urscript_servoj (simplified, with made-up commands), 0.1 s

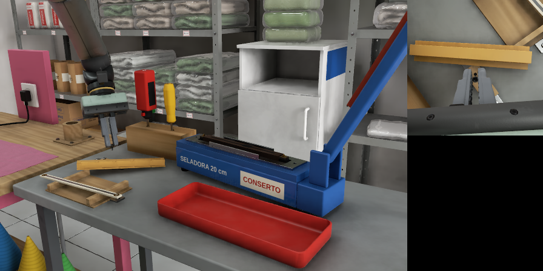R joints 10 61 21 77 -38 73 -20, 588 -52 863, -34 -33 -88, -70 72 0, 8. Torso joints 577. Base. Camera -240 -616 1169, 89 34 -29, 35 -94 -3
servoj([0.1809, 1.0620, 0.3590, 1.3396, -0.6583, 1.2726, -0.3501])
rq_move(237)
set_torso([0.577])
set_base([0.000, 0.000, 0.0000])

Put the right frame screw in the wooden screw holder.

servoj([0.1496, 1.1130, 0.3553, 1.2724, -0.6509, 1.2866, -0.3364])
rq_move(255)
set_base([0.000, 0.000, -0.0002])
